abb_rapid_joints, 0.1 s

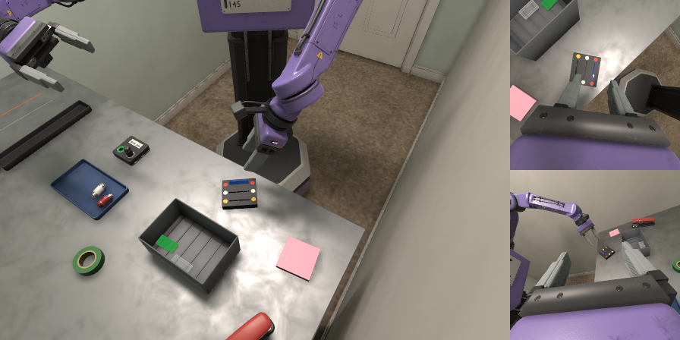R joints 147 97 42 97 0 -82 143, 489 -367 1103, 37 90 -23, 87 -42 -25, 94. L joints 124 -1 28 77 18 -48 118, 572 -20 904, 2 -46 -89, -100 -5 1, 50. Torso joints 711. Camera 1022 9 1443, -61 -3 -80, 0 100 -4
T_ROB_R: MoveAbsJ [146.5,96.8,42.1,96.6,0.4,-81.6,143.3], vmax, fine, tool0;
T_ROB_R: g_MoveTo 94.0;
T_ROB_L: MoveAbsJ [123.9,-1.3,27.8,76.5,18.1,-48.4,117.7], vmax, fine, tool0;
T_ROB_L: g_MoveTo 49.6;
Set_torso [711.5];

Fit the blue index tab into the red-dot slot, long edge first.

Stop;
